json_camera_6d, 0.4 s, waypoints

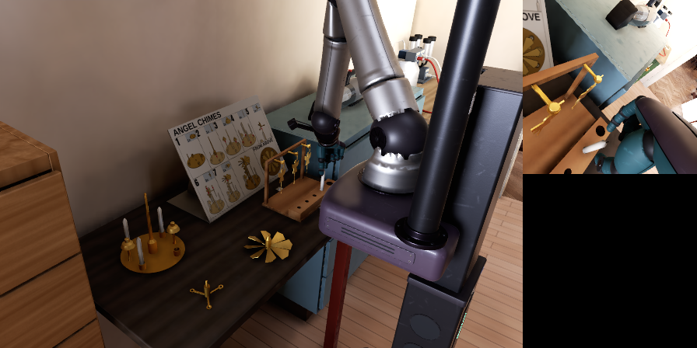R 200 -19 1331, -2 88 48, 38 -44 81, 21, tips 15 22 124, 15 72 125, 6 44 74, -9 40 66, -22 39 60. Base. Camera 740, 2 -87 -49
{"arm": {"position": [0.200, -0.019, 1.331], "rotation": [-0.925, -0.196, 0.326, 0.380, -0.440, 0.814], "gripper": 0.021, "thumb": [0.015, 0.022, 0.124], "index": [0.015, 0.072, 0.125], "middle": [0.006, 0.044, 0.074], "ring": [-0.009, 0.040, 0.066], "little": [-0.022, 0.039, 0.060]}, "base": [0.000, 0.000, 0.000]}

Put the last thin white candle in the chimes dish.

{"arm": {"position": [0.201, -0.001, 1.340], "rotation": [-0.925, -0.197, 0.326, 0.381, -0.439, 0.814], "gripper": 0.013, "thumb": [0.015, 0.027, 0.124], "index": [0.015, 0.067, 0.125], "middle": [0.006, 0.044, 0.074], "ring": [-0.009, 0.040, 0.065], "little": [-0.021, 0.039, 0.060]}, "base": [0.000, 0.000, 0.000]}
